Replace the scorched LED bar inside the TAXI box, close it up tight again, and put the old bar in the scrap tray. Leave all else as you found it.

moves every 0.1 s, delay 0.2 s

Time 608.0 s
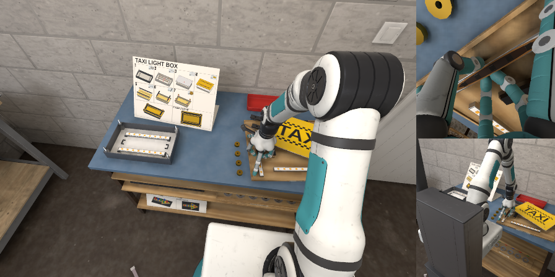C552 R557691376500600501600500499017t500482646i600468640m509513645r492513645l400468640e553547314 E508553

Rt500498499m502502500r498502500
Rt500496499m503503500r497503500
hold
Rt500498501i505498496m502503501r497503501l495498496
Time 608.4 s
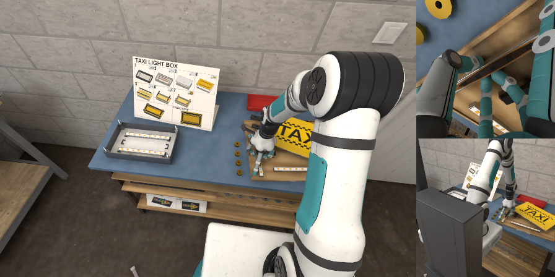C552 R557691376500600501600500499021t500481645i600468640m510515645r490515645l400468640e553547314 E508553

R500498499t500499501i509497493m502502501l493498495
R501492499500499500500t500499501i507498495m502502501r498502501l490497492
R504483497500496500500t500499501
R512474492500484500500i504498496l494498495
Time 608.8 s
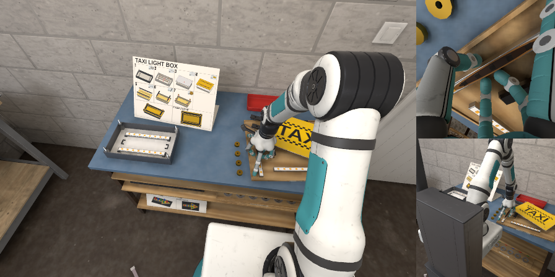C552 R557690376500600501600500499028t500478646i605466637m513518646r487518646l395466636e553546313 E508553

R521467486500471500500t500499500i506498495r499501500
R528467482499462500500i505498495
R533471479499458500500l498499498
R537481477499458500500
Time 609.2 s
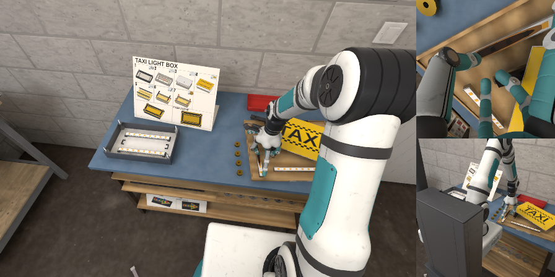C552 R563679372500600501596499529031t500476647i610464631m514519646r486519646l389464631e555539303 E508553

R540489475500459500500l498499498
R541495474500460500500
R540499474499461499500
R538501476499463499500
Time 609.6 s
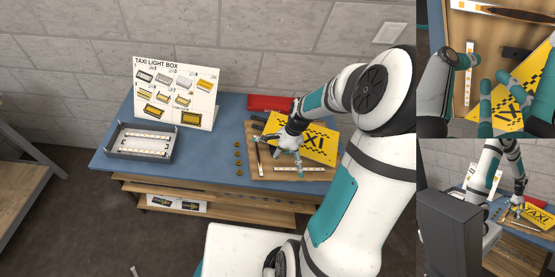C552 R579671362499600501562500579032t500476646i612464629m514519646r486519646l388463630e560535294 E508553

R536501477500466499500
R529500482500474499500
R519500487499482499500
R509499493499490500500
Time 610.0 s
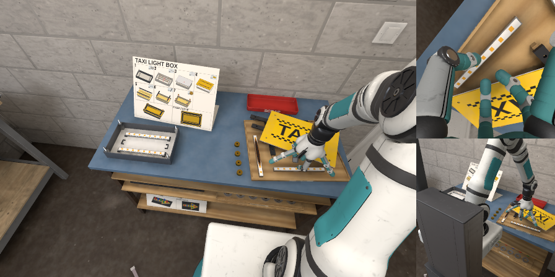C552 R594672353500600501514499599032t500476646i612464629m514519646r486519646l387463629e565534290 E508553

hold
hold
hold
hold
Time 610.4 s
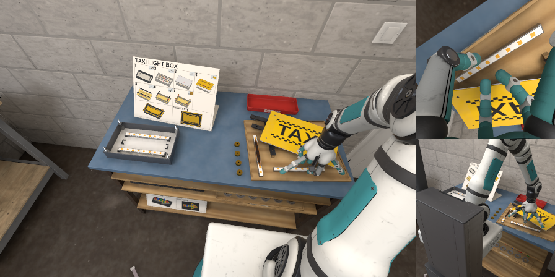C552 R598672350499600500502500600032t500476646i612464629m514519646r486519646l387463629e566534290 E508553

hold
R500500500
hold
R500500499
hold
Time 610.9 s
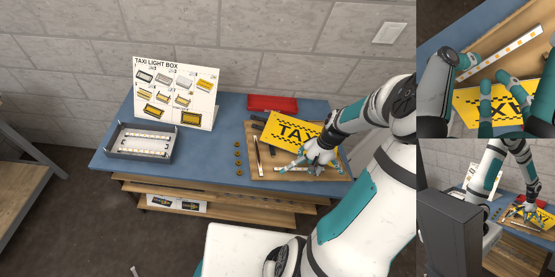C552 R598672351500600500502500600032t500476646i612464629m514519646r486519646l387463629e566534290 E508553

hold
R500506503
R500515508
R501525513501500499500
R501531516
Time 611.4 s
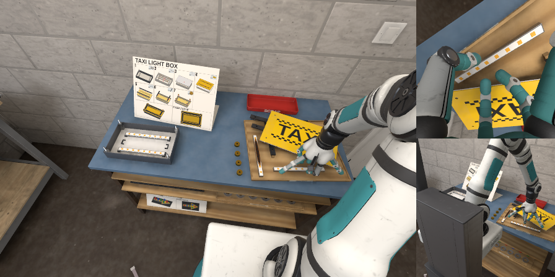C552 R597675352500600500502500600032t500476646i612464629m514519646r486519646l387463629e567536293 E508553

R500531511
R500526505
R500517500
R501510499
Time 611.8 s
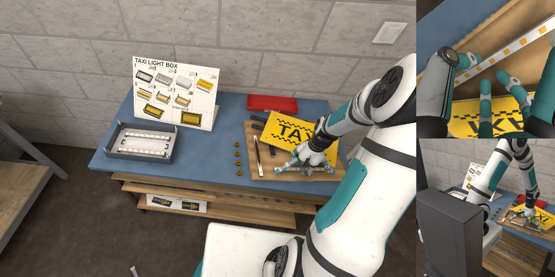C552 R598688357500600500502500600032t500476646i612464629m514519646r486519646l387463629e571543303 E508553

R501505499
hold
R500501499m500501500
hold
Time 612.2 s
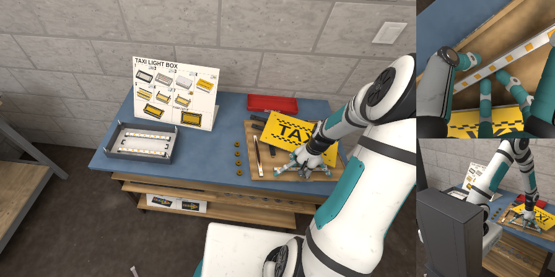C552 R598691357501600500502500600031t500476646i612464629m514519646r486519646l387463629e572544305 E508553

Rt500501501m499500501r501499501
Rt500504501m498497501r502497501
Rm497497500r503496500
Rt500506500m496496500r504495500
Rt500506500m496495500r504495500
Rt500506500r503495500
